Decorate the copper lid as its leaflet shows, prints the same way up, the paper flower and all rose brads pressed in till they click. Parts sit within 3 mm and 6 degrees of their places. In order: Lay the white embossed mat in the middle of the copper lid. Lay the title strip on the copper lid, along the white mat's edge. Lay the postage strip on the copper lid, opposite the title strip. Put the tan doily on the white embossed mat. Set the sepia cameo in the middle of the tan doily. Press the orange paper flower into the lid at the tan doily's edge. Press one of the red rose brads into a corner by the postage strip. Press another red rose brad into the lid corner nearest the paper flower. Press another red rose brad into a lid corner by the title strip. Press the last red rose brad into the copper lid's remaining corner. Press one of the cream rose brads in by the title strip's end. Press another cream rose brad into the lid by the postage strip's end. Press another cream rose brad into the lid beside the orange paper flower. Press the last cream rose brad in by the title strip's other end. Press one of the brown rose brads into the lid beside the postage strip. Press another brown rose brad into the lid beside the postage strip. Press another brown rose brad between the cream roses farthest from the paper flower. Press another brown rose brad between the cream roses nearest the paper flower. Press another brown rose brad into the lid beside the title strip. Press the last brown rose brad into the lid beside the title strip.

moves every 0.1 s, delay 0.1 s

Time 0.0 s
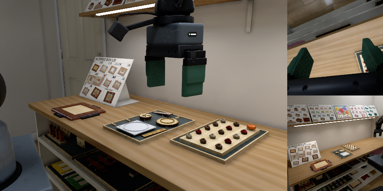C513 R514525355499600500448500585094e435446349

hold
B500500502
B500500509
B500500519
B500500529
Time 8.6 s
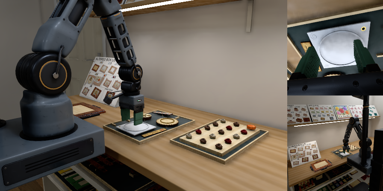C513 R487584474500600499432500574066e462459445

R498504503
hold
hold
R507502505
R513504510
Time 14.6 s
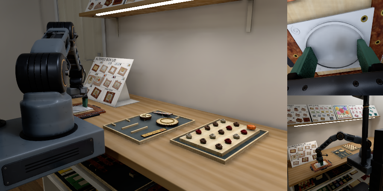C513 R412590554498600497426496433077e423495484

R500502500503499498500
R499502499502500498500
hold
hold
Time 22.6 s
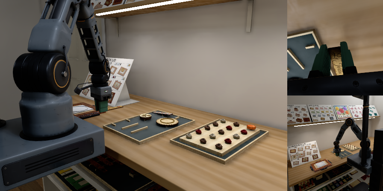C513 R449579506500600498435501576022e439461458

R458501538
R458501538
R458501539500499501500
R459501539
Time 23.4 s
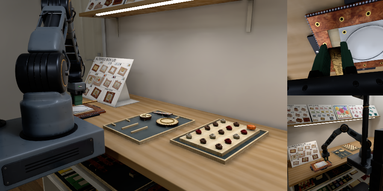C513 R412580538499600497434501575022e422479475

R459506537500499501500
R462507535
R467509531
R477511522
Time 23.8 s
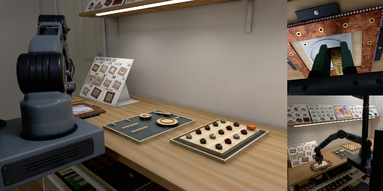C513 R394582555498600496433502574022e414496482

R486513513
R494509506
hold
hold
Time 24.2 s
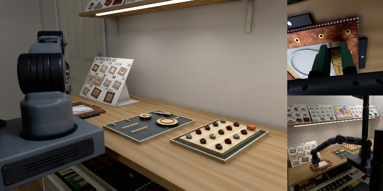C513 R390586558498600497433501574022e412504484

hold
R501504500
R501508500
R501509500
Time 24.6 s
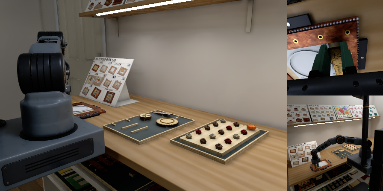C513 R390588558498600497433501574022e412504485

R500508500
R500505500
R500504501
R501502501
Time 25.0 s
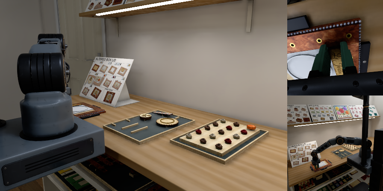C513 R390590558498600497433501574022e412506485

R502501501
hold
hold
R500501500
R500501500500500500504
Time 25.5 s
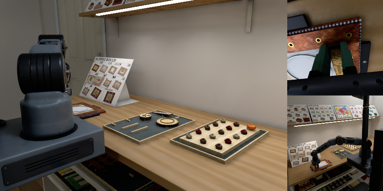C513 R390591559498600497433501574022e412507485

hold
hold
hold
hold
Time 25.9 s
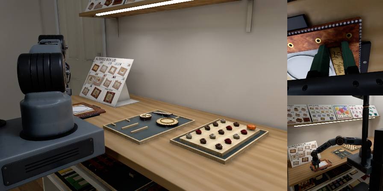C513 R390591559498600497433501574026e412507485

hold
R500490499
R502481499
R512479497500504500500
R526484495500509500503
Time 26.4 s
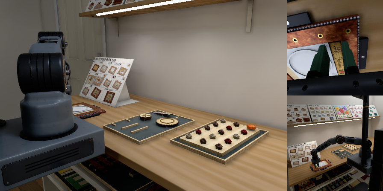C513 R392585558498600497435501576026e413501484

R539491493499514501500
R547496491499517502500
R551499490499519502500
R552499490499519501500
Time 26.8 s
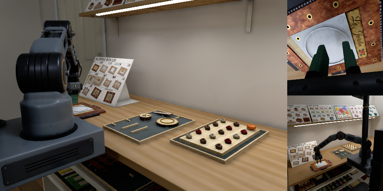C513 R411582555495600497455500589029e423492482

R552500490499519501500
R552500490499519501500
R552500490500519501500
R552500490500518501500
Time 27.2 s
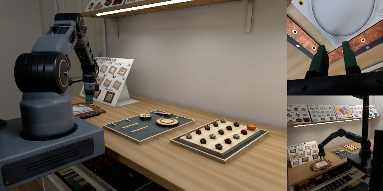C513 R434582551493600498482501598029e435486480

R552499491500518501500
R552500491500519502500
R552500491500519502500
R552500491500519501500
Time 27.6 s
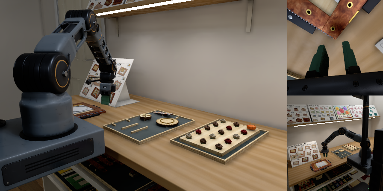C513 R456582547490599501510501600029e447485478

R552499490500519501500
R552500490500519501500
R553500491500518501500
R552501491501518501500
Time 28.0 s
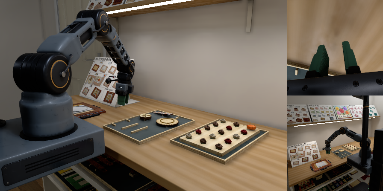C513 R479582543488599504537501593029e458486475

R552501491501519501500
R552502491501519501500
R550503491501518501500
R547503491501517501500
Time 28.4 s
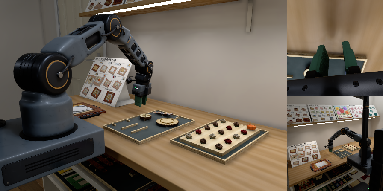C513 R504583539488599509564501577029e469491472

R539503493500514500500
R529503495500510500500
R515501497501505500500
R505500499501502500500
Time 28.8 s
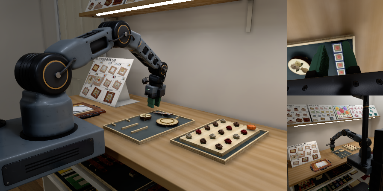C513 R514584538489599511573501568029e476496471

hold
hold
R500506500
R499512500
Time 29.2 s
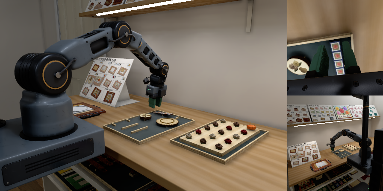C513 R514585538489599511573501568029e476497471

R499514499
R500511499
R500508500
R500506500
